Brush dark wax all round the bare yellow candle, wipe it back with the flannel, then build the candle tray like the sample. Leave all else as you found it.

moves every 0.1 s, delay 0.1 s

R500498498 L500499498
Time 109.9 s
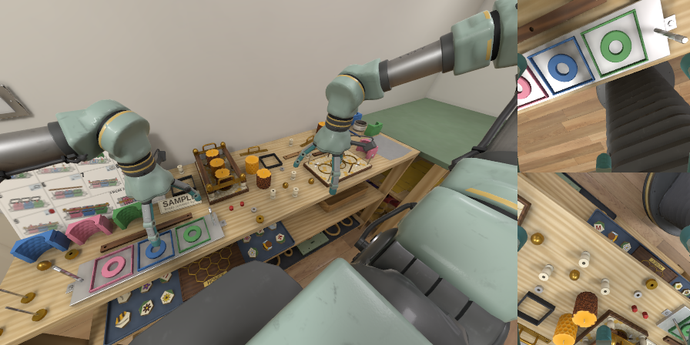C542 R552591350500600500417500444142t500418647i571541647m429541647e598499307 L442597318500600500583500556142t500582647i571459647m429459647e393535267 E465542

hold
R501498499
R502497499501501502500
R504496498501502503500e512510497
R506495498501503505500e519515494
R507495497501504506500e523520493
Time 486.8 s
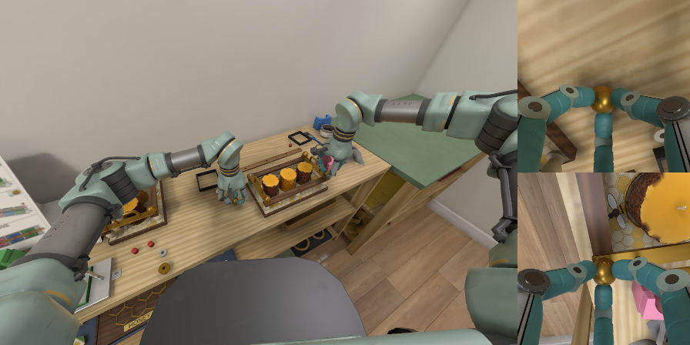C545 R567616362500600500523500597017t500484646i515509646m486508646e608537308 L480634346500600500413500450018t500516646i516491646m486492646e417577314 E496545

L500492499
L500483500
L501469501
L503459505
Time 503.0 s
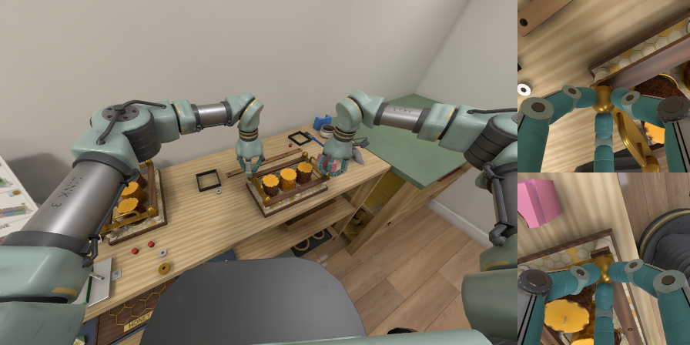C545 R567615362500600500452500412011t500488644i512507645m488507646e611546307 L495616365500600500594500534016t500516646i514492646m486492646e440548321 E496545

R500502499500573500500i497499499m504496498 L499498499500572500500
R500502498500573500500 L499498499500572500500
R500502498499573500500i496500498 L499498499500572500500
R500502498499572500500 L499498499500572500500
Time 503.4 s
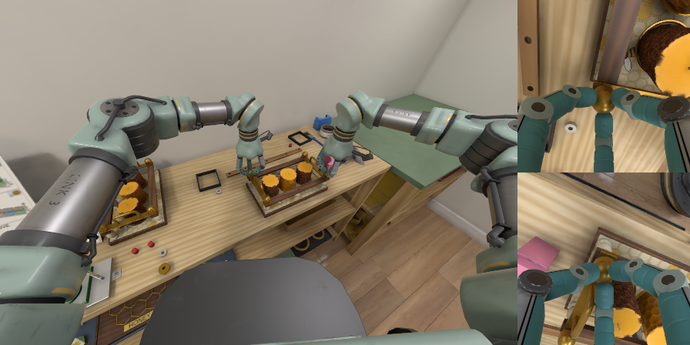C545 R567615362500600501401500487012t500487645i513507645m488508646e611550307 L495616365500600500584500445016t500516646i514492646m486492646e440545321 E496545

R500502498499572500500 L499498499500572500500
R500501498500569500500 L499498499500569500500
R500501498500563500500 L499498499500563499500
R500501498500551500500e497507502 L499498499500551499500e502500500
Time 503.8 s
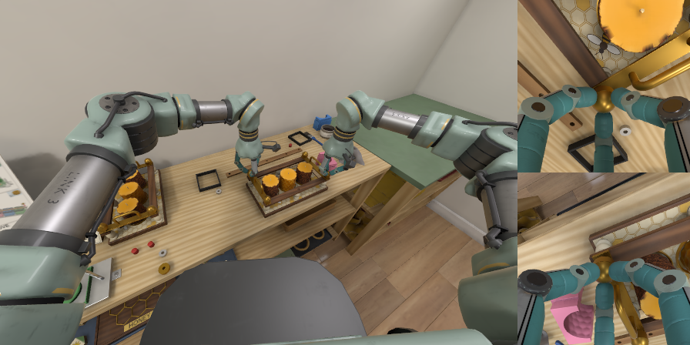C545 R567615362500600500421500561011t500487645i513507645m489508646e612554307 L495616365500600500520500402016t500516646i514492646m486492646e441543321 E496545

R500501498500538500500 L499498499500538500500
R500501498500525500500 L500498499500525500500
hold
hold
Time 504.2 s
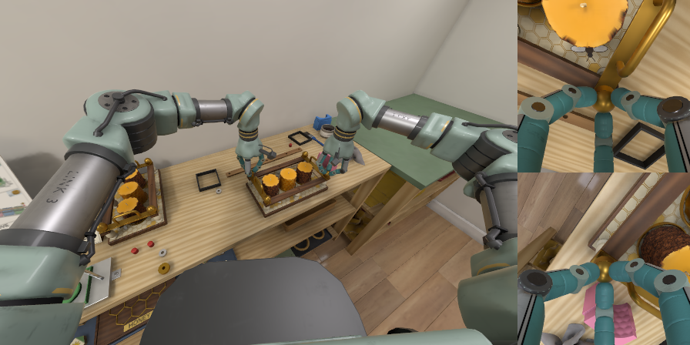C545 R567615362500600501446499584011t500487645i513507645m489507646e612554307 L495616365500600500486500401016t500516646i515492646m487492645e441542321 E496545

Ri495500499m503495498
hold
Lm514505494
Ri497500499m502497498 Lt500490496i488509493m511504496
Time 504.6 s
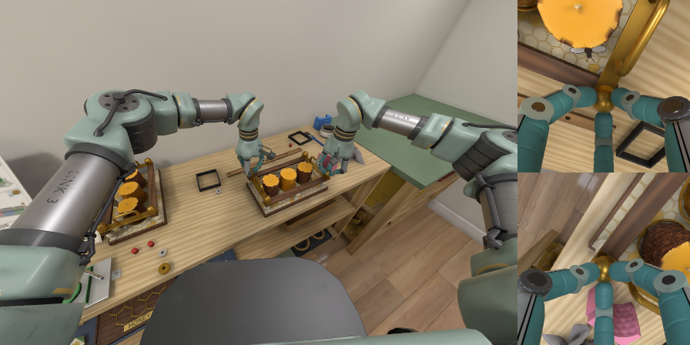C545 R567615362500600501448499585011t500487645i512507645m489507646e612554307 L495616365500600500483500401016t500516646i515492646m487492646e441542321 E496545

Ri499500500m501499500 Lt500497499i496503498m504501499
Rt500499500i501500500m499501500 Lt500501500i501500500m499500500
Rt500498500i502501500m498501500 Lt500502499i502499500m498499499
Rt500497500i503502500m497501500 L499499498
hold
R499501499499498499500t500498500 L498499498500499500500
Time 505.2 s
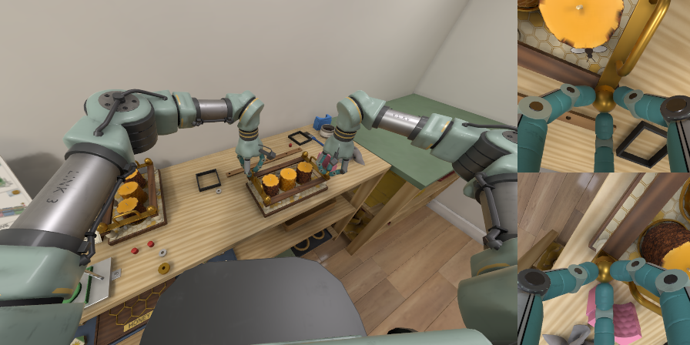C545 R567615362500600501448499586016t500485645i514508645m487508645e612554307 L495615365500600500483500401021t500519646i516492647m484491646e441542321 E496545

R498499498500492499500 L499498499500493500500
R498498498500484499500 L499497499500484500500
R499497498500470500500 L499497499500471500500i501499500
R499497499500458500500 L499497498500458500500t500501501m500499501
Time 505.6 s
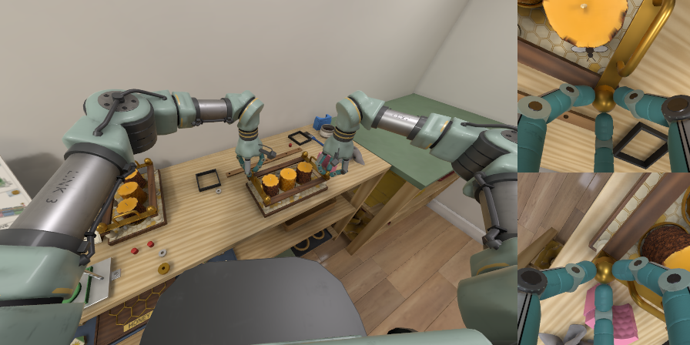C545 R567615362500600500442500582018t500483645i516509645m485508646e612554307 L495615365500600500490500400022t500519646i517491647m484491645e441542320 E496545

R499497499500445500500 L499497498500445500500m499499501
R499498499500436500500 L499498498500436500500
R499498499500431500500m499501500 L499499499500431500500i500499500e500510501
R499499499500429499500 L498499499500429500500
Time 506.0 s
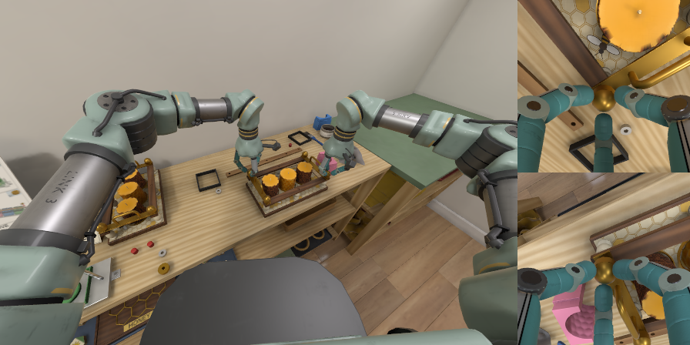C545 R567615362500600500408500538019t500483645i516509645m485508646e611552307 L495615365500600500545500411024t500520647i517491647m483490646e441542320 E496545

R499498499500428499500t500499501 L499499498500428500500
R499498498500427499500t500498501m499501500 L499499498500428500500
R499498498500427500500t500498501i501501501m499501501 L499499498500428500500
R499498498500428500500t500498501m499501501 L499499498500428500500
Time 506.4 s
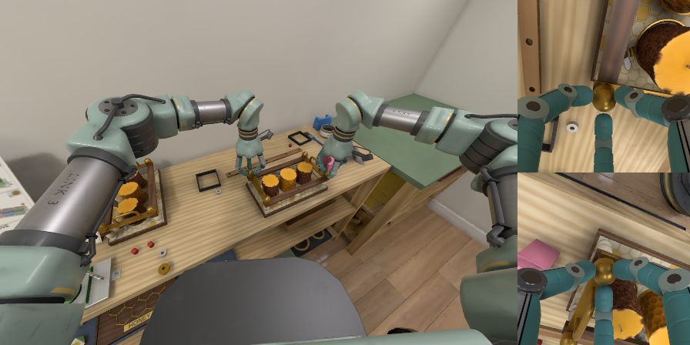C545 R567615362500600500409500459020t500482645i516509645m484509646e611548307 L495615365500600500596500471024t500520647i517490647m483490646e440545321 E496545

R499498499500428500500m499500501 L499499498500428501500
R499498499500428500500m499500500 L499499498500427501500
R499499499500428500500t500499500i501500500 L499498499500427501500e503511501
R499499499500428500500 L499498499501427500500
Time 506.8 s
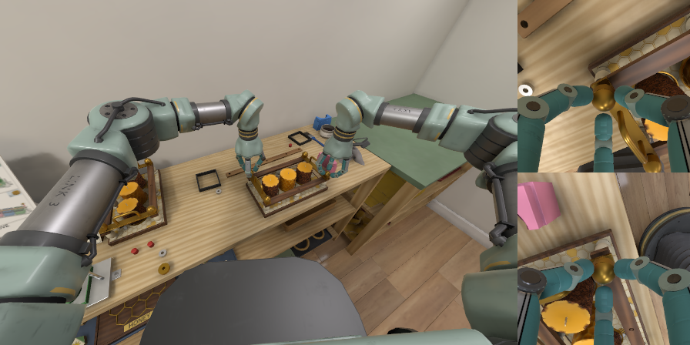C545 R567615362500600500469500405023t500481646i517510646m483510647e611546307 L494615365500600500586500551024t500520647i517490647m483490646e439547321 E496545

R499498499500428499500 L499499499501428500500
R499498499500427499500 L499499498500428500500
R499498498500427500500 L499499498500428500500
R499498498500427500500 L499499498500428500500
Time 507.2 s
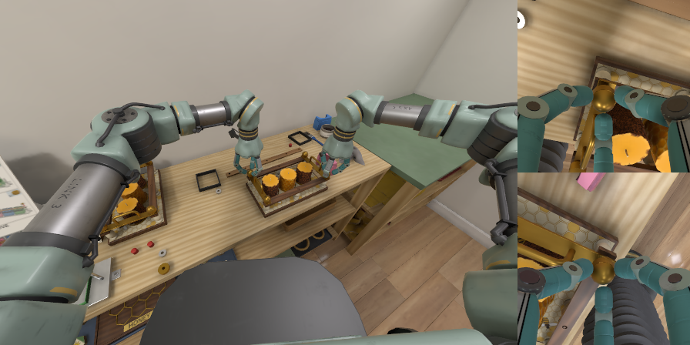C545 R567615362500600500558500418024t500480646i518510646m482510646e610542307 L495615365500600500510500599024t500520647i517490647m483490646e439550321 E496545

R499498498500428500500 L499499499500428500500
R499498499500428500500 L499498499500427500500
R499498499500428500500 L499498499500427500500
R500499499500428500500 L499499498500427500500e503515501
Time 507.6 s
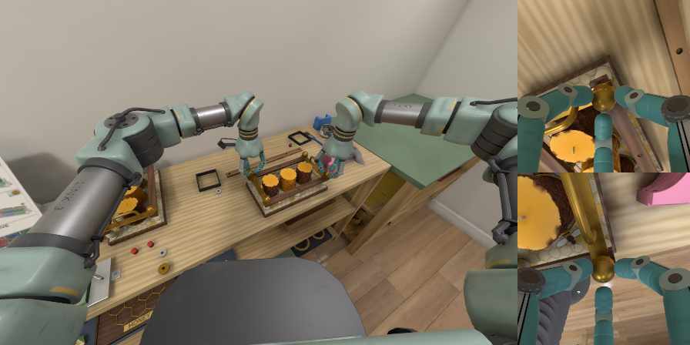C545 R567615362500600500597500477024t500480646i518510646m482510646e609541307 L495615365500600500442500581024t500520647i517490647m483490646e438552321 E496545

R500499499500428500500e495493502 L499499498500428500500
R499498499500427500500 L499499498500428500500
R499498499500427500500 L499499499500428500500
R499499498500429499500 L499499499500429500500
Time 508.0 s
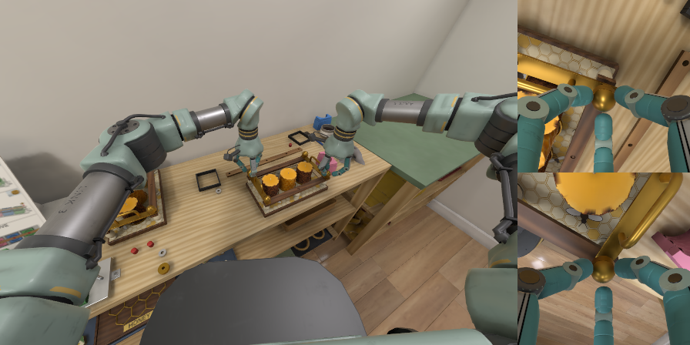C545 R567615362500600500583500556024t500480646i518510646m482510646e609538307 L495615365500600500401500512024t500520647i517490647m483490646e438556321 E496545

R499500498500435500500 L499500498500435500500
R499500498500443500500 L499500498500443500500
R499500499500456500500 L499501498500456500500
R499500499500468500500 L499501499500468500500
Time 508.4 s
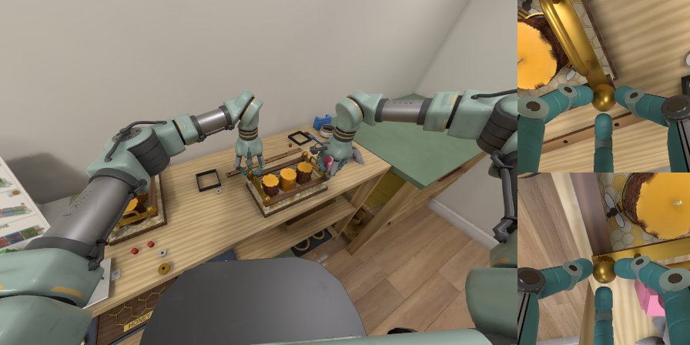C545 R567615362500600500521500598024t500480646i517510646m482510646e608537307 L494615365500600500420500440024t500520647i517490647m483490646e439560321 E496545

R499499499500481500500 L499499499500481500500
hold
hold
hold
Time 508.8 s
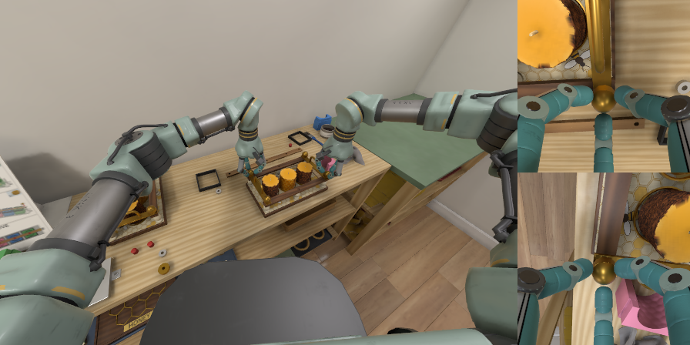C545 R567616362500600500492500600024t500480646i517510646m482510646e608537307 L495615365500600500440500420024t500520647i517490647m483490646e439562321 E496545

hold
Rt500503500i497499500m503498500 Lt500495500i496502500m503502500
Rt500504500i497498500m504498500 Li496503500
Rt500504500i497498500m504498500 Lt500495500i496503500m504502500
Rt500504500i501500500m504498500 Lt500498499i498501499m501501500
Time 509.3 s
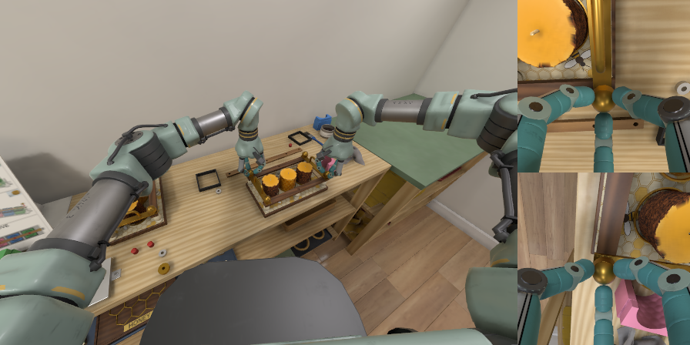C545 R567615362500600500492500600019t500483646i516509646m485509647e608537307 L495615365500600500440500420019t500517647i515491647m485491647e439562321 E496545

Rt500501499i498499499m503498499 Lt500493497i492505496m507504497
Rt500506497i491495496m508495495 Lt500489494i486508492m513508492
R499499499500501499500t500508496i487493494m511493493 L499499499500501500500t500486493i483510490m516510490
R499499499500507499500i488493494 L499499499500507500500m515509491
R499499498500516500500t500505498i493496497m507497497 L499499499500516500500i485509491
R499499498500530500500t500504498i494497497m504498498 L499499499500530500500i485510491
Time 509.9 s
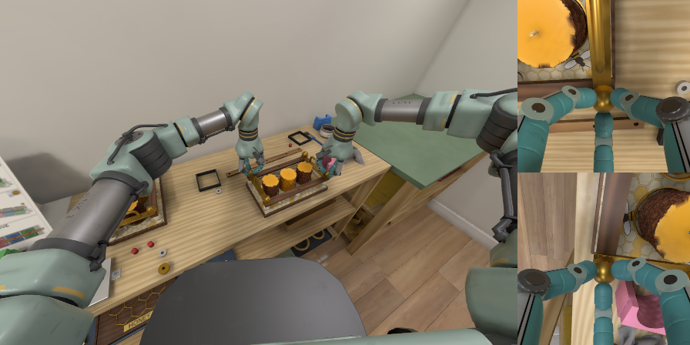C545 R567615362500600500494500600015t500484646i514508646m487507645e608537308 L495615365500600500439500421016t500516646i514491646m486492646e439562321 E496545

R499500498500542500500 L499499499500542500500
R499500499500555500500 L499499499500555500500e502495500
R500500499501564500500t500502499 L499499499500563500500
R500500499501570500500i495498498 L499499499500569499500
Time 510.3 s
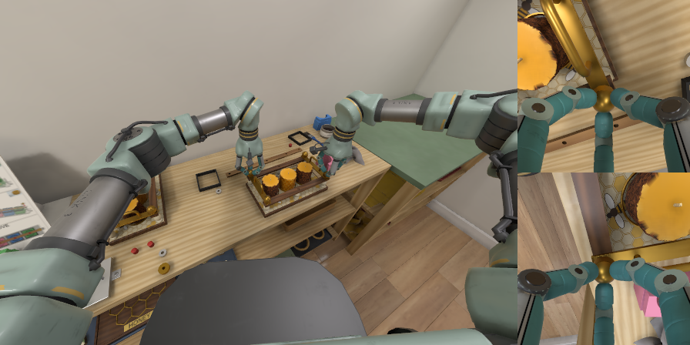C545 R567615362500600500543500590013t500486645i514507645m488507645e608538308 L495615365500600500408500461016t500516646i513492646m486492646e439559321 E496545

R500500499500572500500 L499499499500571499500
R499500499500573500500i495499498m503497499 L499499499500572499500
R500501499500573500500 L499499499501572500500
R500501499500573500500 L499499499501573500500
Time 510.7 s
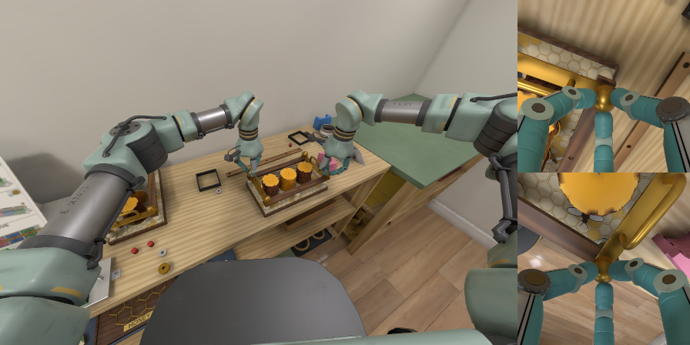C545 R567615362500600500595500531013t500485645i513507645m488507645e609540308 L495615365500600500408500540016t500516646i513491646m486492646e439555322 E496545

R500500499500573500500 L499499499500573500500
R500500499501573500500 L499499499500573500500
R500501499501573500500e499505502 L499499499500572500500
R500501499501573500500t500503499i497500499m502497498 L499499499500572500500
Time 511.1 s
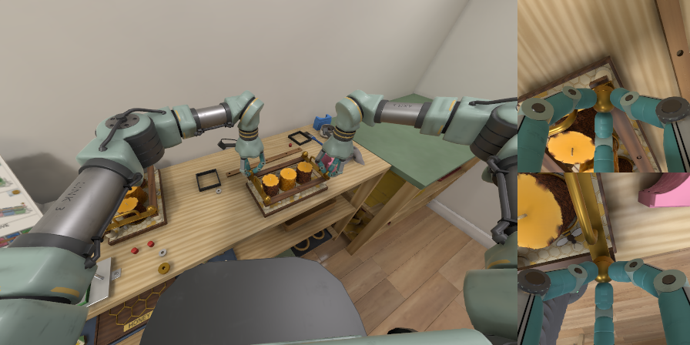C545 R567615362500600500592500460012t500485645i512506645m488507645e609541308 L495615365500600500458500591016t500516646i513491646m486492646e439552322 E496545

R500501499500573500500 L499499499500572500500
R500501499500574500500 L499499499500572500500
R500500499500574500500 L499499499500573500500t500489495i489510493m513506493
R500500499500573500500 L499499499500573500500t500488494i487511492m514507492
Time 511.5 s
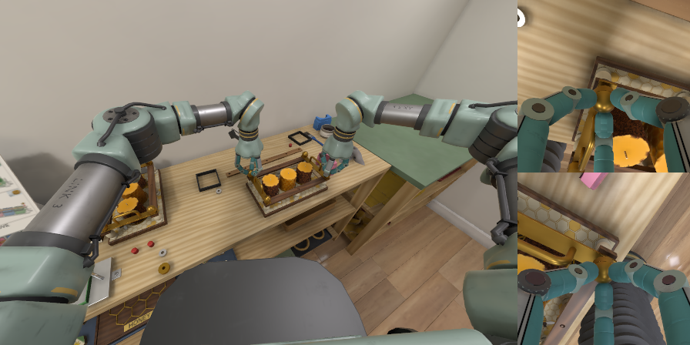C545 R567615362500600500533500405012t500486645i512507645m488507645e610543307 L495615365500600500538500592016t500516646i513491646m486492646e440549321 E496545

R500500499500573500500m503496498 L499499498500573500500t500489495i489510493m513506493
R500501499500573500500 L499499499500572499500t500488494i487510492m514508492
R500500499500573500500 L499499499500572499500t500487494i486511491m515508492
R500500499500573500500 L499499499500572500500e503499500
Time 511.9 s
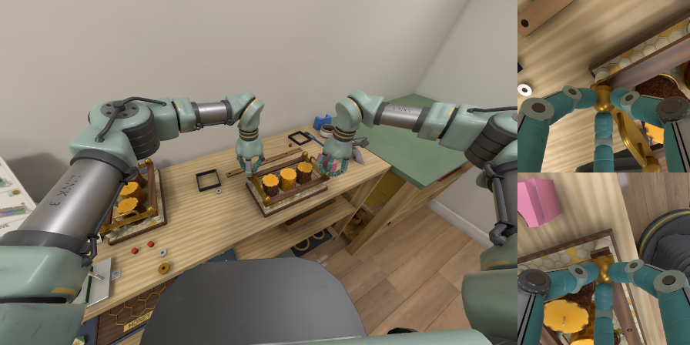C545 R567615362500600500452500412012t500486645i512507645m488507645e610546307 L495615365500600500594500534016t500516646i514492646m486492646e440546321 E496545

R500500499500573500500 L499499499500573500500m515508491
R500500499500574500500 L499499499500573500500
R500500499500574500500 L499499499500573500500
R500500498500573500500i498499499 L499499499500572500500
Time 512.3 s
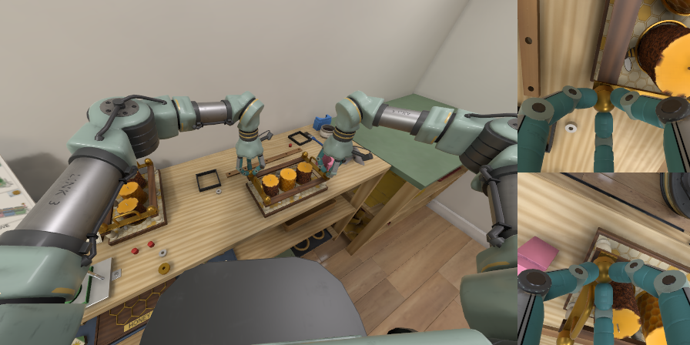C545 R567615362500600500403500476012t500486645i512507645m488507645e611549307 L495616365500600500589500454015t500516647i513492646m487492646e440545321 E496545

R500501498500572500500m503496499 L499499498500571500500t500491496i491508495m509505496
R500501498500566500500 L499499498500565500500t500495497i496505497m503501499
R500501498500558500500 L499501498500557500500
R500500498500545500500 L499501499500545500500t500496498i497503498
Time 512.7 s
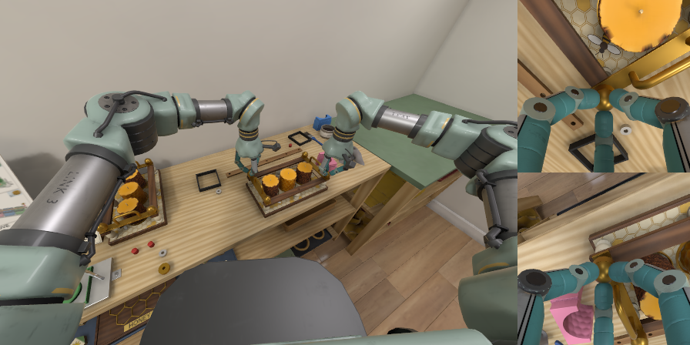C545 R567615362500600500420500560012t500486645i512507645m488507645e611553307 L495615365500600500520500402012t500515646i512494645m488493645e441542321 E496545

R500501498500533500500 L499501499500532500500m504502499
R500501498500519500500 L499501499500519500500
hold
hold
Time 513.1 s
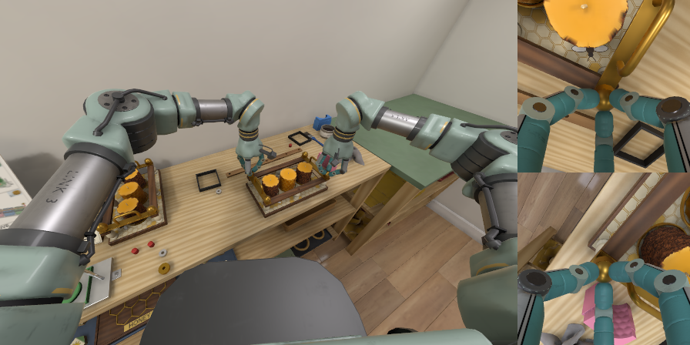C545 R567615362500600501445499584012t500486645i512507645m488507645e612555307 L495615365500600501486501401012t500515646i512494645m488493645e441542321 E496545

hold
R499501499499501500500
Rm502495498 Li497502499
hold
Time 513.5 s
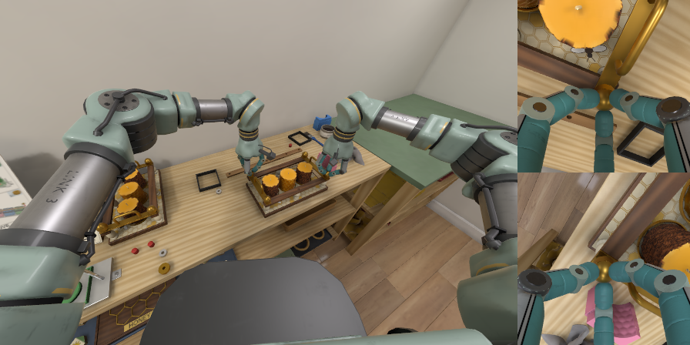C545 R567615362500600501447499585012t500486645i512507645m488507645e612555307 L495615365500600501483501402012t500515646i512494645m488493645e441542321 E496545

hold
R500500498t500501499i499500500m501498499 Lt500498499i499501499m502501499
Rt500501500i500500501m501500500 Lt500501500i500500499m501500500
Rt500498500i501501500m499501500 Lt500502500i501499500m499499500
Rt500497500i502501500m498501500 Lt500503500i503499500m497498500
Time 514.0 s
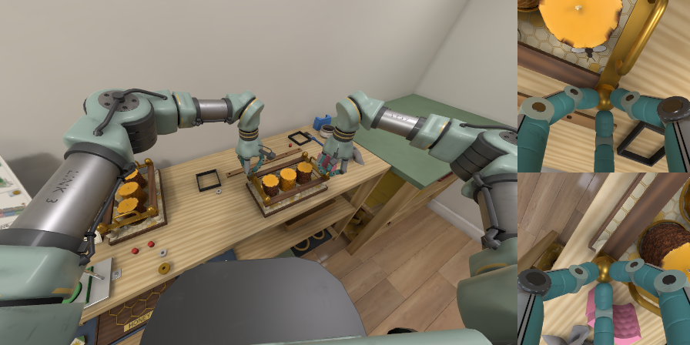C545 R567615362500600500448500585012t500486645i513507645m488507645e611555307 L495615365500600501483501402014t500516646i513494645m487493645e441542321 E496545

L499501498t500502500
hold
R499499499500496499500m498500500 L499499498500496500500i501499500
R499498499500489499500i501501500 L499498498500489500500
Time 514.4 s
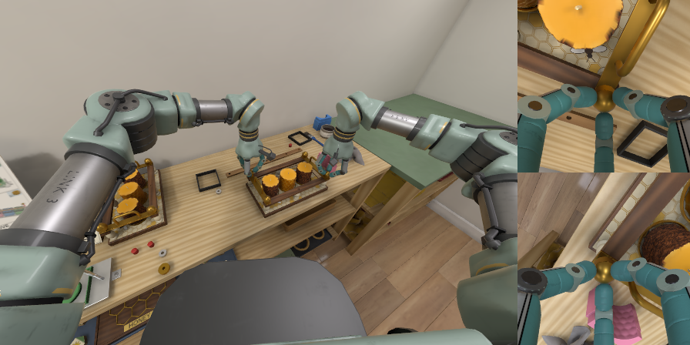C545 R567616362500600500448500585016t500483645i514508645m487508645e611555307 L495616365500600500483500401019t500518646i515493645m485492645e441542320 E496545

R499497499500477500500m499500501 L499497498500477500500
R499497499500464500500i502500500 L499497498500464500500
R499497498500451500500i501500500 L499497499500451500500
R499497498500441500500t500499501i501500501m499501500 L499498499500440500500
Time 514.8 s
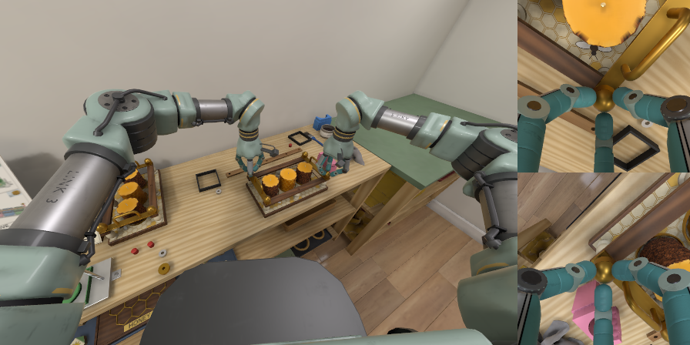C545 R567615362500600500426500567018t500483645i515509645m485508646e611554307 L495615365500600500511500401020t500518646i515492645m485491645e441542320 E496545

R499498498500434500500t500498501i501501501m498502500 L499498499500433499500t500501501i501499501m499499501e501510502
R499498499500430500500t500498501 L499498498501430499500
R499499499500428500500t500498501i501501501m498501501 L498499498500428500500i502498502m498499501
R499498499500428500500 L498499498500428500500t500501500
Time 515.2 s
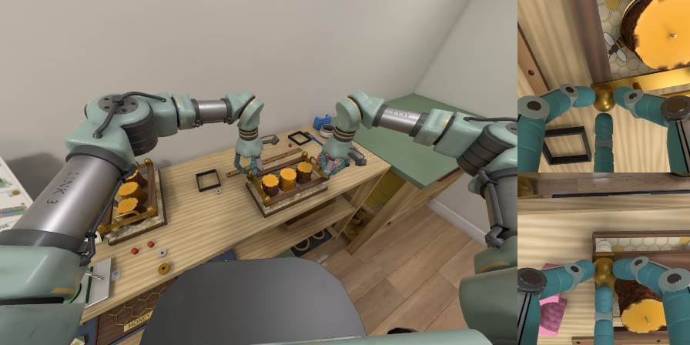C545 R567615362500600500400500499021t500481646i516509646m484510646e611551307 L495615365500600500576500435022t500519647i516491646m484491646e440543321 E496545

R499498499500428500500 L499499498500428500500
R499498499500428500500t500499500 L499498499501428500500
R499498499500427500500 L500498498500427500500
R499498498500427500500e495488502 L499499499500427500500
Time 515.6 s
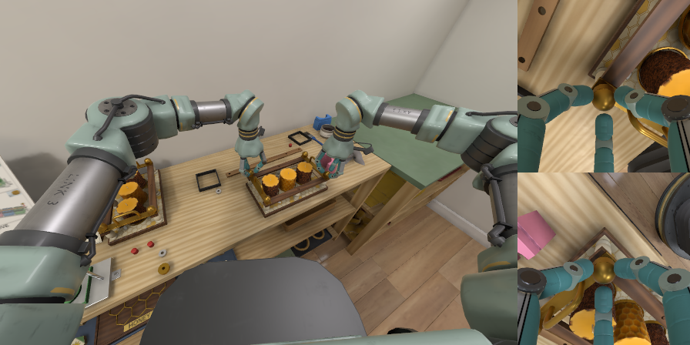C545 R567615362500600500441500419024t500480646i517510646m482510647e611547307 L494615365500600500598500522024t500520646i517490647m483490646e440545321 E496545

R499498499500427500500 L499499498500427500500
R499499498500428500500 L499499498500428500500
R499498499500428500500 L499499498500428500500e501511501
R499498499501428500500 L499499499500428500500
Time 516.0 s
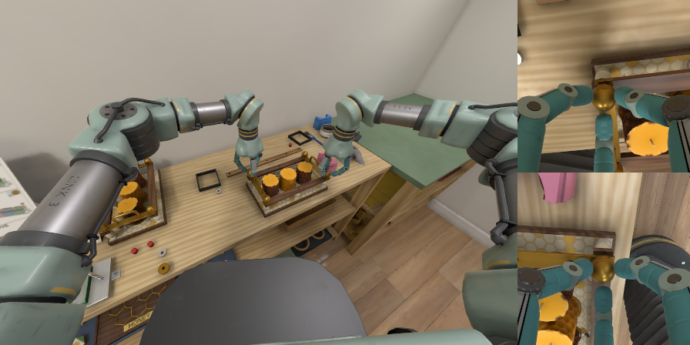C545 R567615362500600500520500402024t500480646i517510646m482510647e610543307 L495614365500600500550500587024t500520646i517490647m483490646e439547321 E496545

R499498499500428500500 L499499499500428500500
R499499499500428500500 L499499499500427500500
R499498498500428500500 L499498499500427500500e502513501
R499498498500427500500 L499499498500427500500
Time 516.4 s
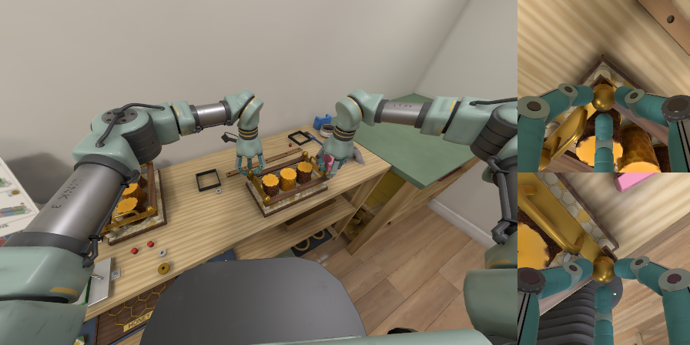C545 R567615362500600500580500440024t500480646i517510646m482510647e609541307 L495615365500600500479500598024t500520646i517490647m483490646e439550321 E496545

R500498498500427500500 L499499498500428500500
R500499499500427500500 L499499498500428501500
R499499499500428500500 L499499498500428500500
R499499499500428500500 L499498499500428500500
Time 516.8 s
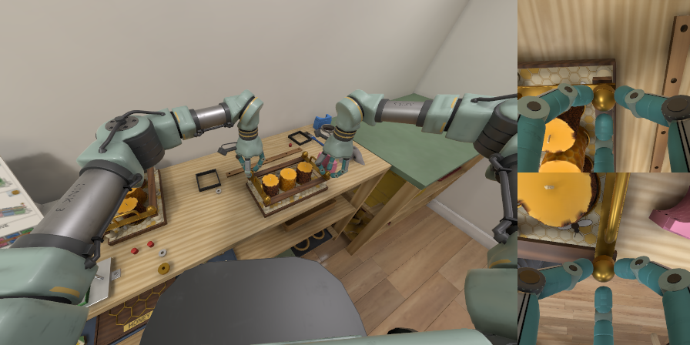C545 R567615362500600500598500519024t500480646i517510646m482510647e609539307 L495615365500600500414500551024t500520647i517490647m483490646e438554321 E496545

R499498499500428500500 L499499499500428500500
R499498499500428500500 L499499498500428500500
R499499499500432500500 L500500498500431500500e505517500
R499500498500438500500 L499500498500438500500
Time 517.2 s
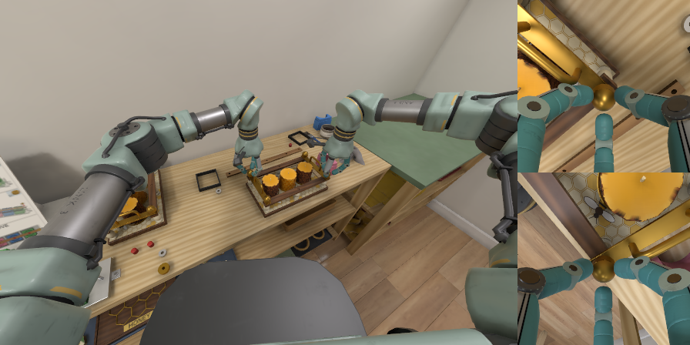C545 R567615362500600500553500585024t500480646i517510646m482510647e608538307 L495615365500600500404500472024t500520647i517490647m483490646e439557321 E496545

R499501498500449499500 L499501499500449500500
R499500499500461499500 L499500499500462500500
R499499499500475500500 L499500499500475500500
R499499499500487500500
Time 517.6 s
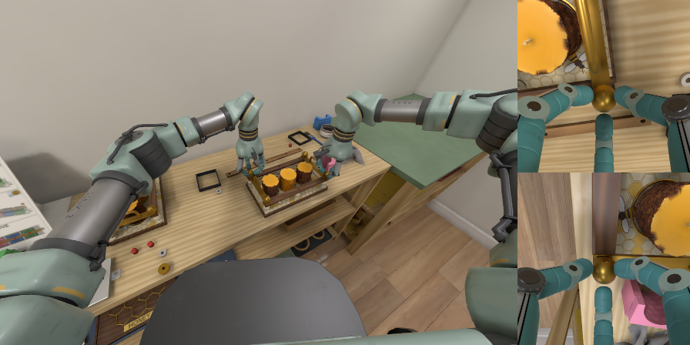C545 R567615362501600500500500600024t500480646i517510646m482510647e608537307 L495615365500600500434500425024t500520646i517490647m483490646e439562321 E496545

hold
hold
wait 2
Rt500504500i496498500m505498500 Lt500495500i495503500m504502500
hold
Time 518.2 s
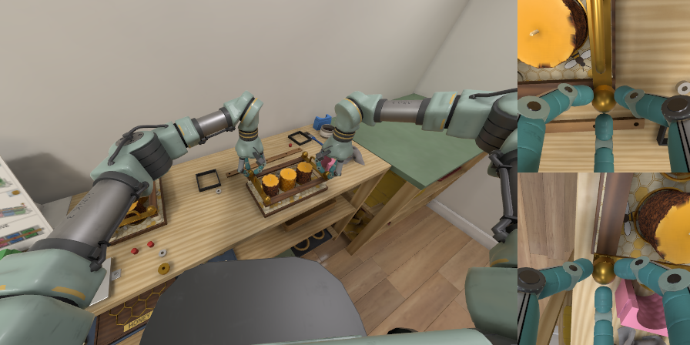C545 R567616362500600500492500600024t500480646i517510646m482510647e608537308 L495616365500600500440500420024t500520647i517490647m483490646e439562321 E496545

Rt500504500i496498500m505497500 Lt500495500i495503499m504502500
Rt500501500i499499499m501499499 Lt500498499m502501499
Rt500505498i493495496m507496496 Lt500494497i491505495m508504496
Rt500510495i487492492m513492492 Lt500489494i485509491m514508492
Rt500513493i483490490m517490490 Lt500486493i482510489m516509490
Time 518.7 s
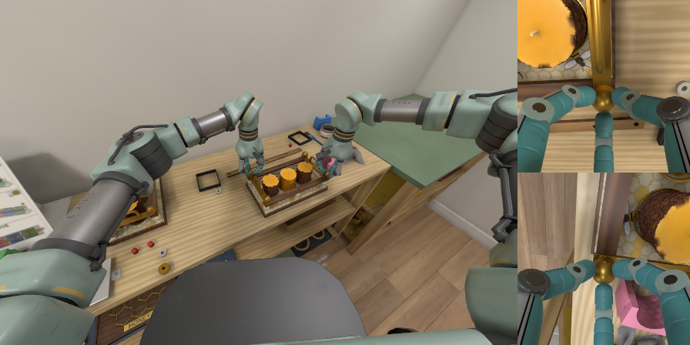C545 R567616362500600500492500600017t500483646i515509646m486508646e608537308 L495616365500600500440500420017t500517647i514492647m486492646e439562321 E496545

Rt500511495i485491492m514492492 Li483510490
R500498498500504500500t500505497i492495496m508495496 L499499498501504500500m515509491
R500500498500511500500t500500501i496498498m504498498 L499499498500510500500t500488494
R500500498500522500500t500501500 L499499498500522500500
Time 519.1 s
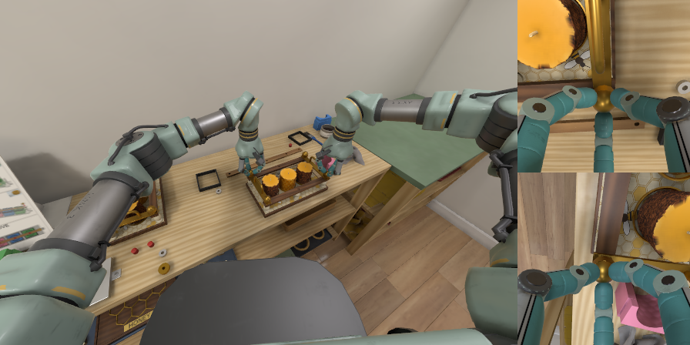C545 R567615362500600500494500600011t500487645i512507645m489507645e608537308 L495616365500600500438500421016t500516646i514492647m486492646e439562321 E496545

R500500498500535500500 L499499499500535500500
R499501498500549500500 L499499499500549500500
R499501498500560500500 L499499499500560500500t500491496i489509493m511506494
R499501498500568500500 L499499499500567500500t500492496i489508494m510505495
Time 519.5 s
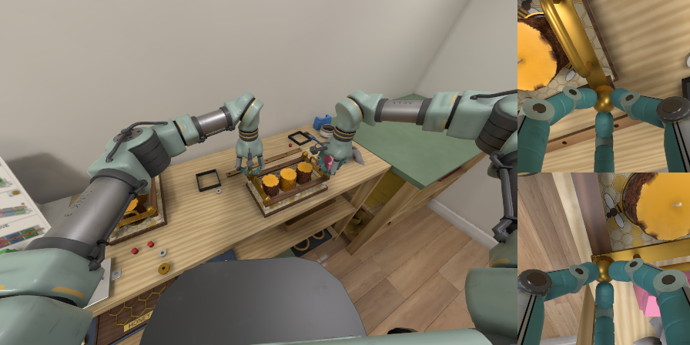C545 R567615362500600500543500590011t500486645i513507645m489507645e608538308 L495616365500600500408500461016t500516646i513492647m486493646e439559321 E496545

R499500499500571500500 L499499499500570500500
R499500499500573500500 L499499499500572500500t500491496
R499501499500573500500 L499499499500572500500i490509494
R499501499500573500500e499506502 L499499499500572500500t500494497i494507496m507502497
